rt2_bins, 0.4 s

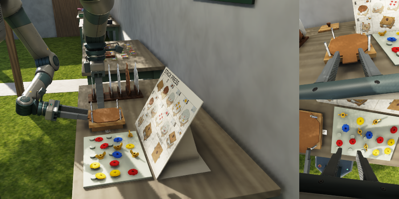R 467 -144 193, 0 0 -100, 0 -100 0, 40. L 396 66 56, 96 -1 -27, -1 -100 0, 52. Base. Camera 451 -1146 596, 19 91 -37, 98 -21 -2

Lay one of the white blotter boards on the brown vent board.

0 128 128 128 128 128 128 174 132 153 164 127 158 128 151 128 128 128
